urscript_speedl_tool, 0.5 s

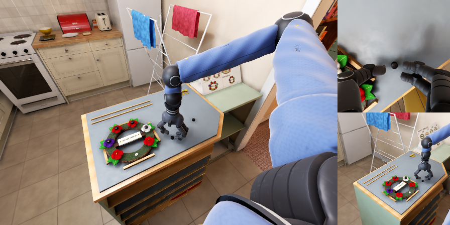R 17 642 512, 0 100 0, 94 0 -34, 34, tips 0 -29 158, 15 28 160, -15 27 160. Base. Camera 682, 0 68 73, 100 0 0

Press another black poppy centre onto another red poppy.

speedl(in_tool([0.000, -0.001, 0.049, 0.00, 0.00, 0.00]), a=5)
rq_move(223)
set_thumb([0.000, 0.012, 0.000])
set_index([0.000, -0.019, 0.000])
set_middle([0.000, -0.019, 0.000])
set_base([0.000, 0.000, 0.000])
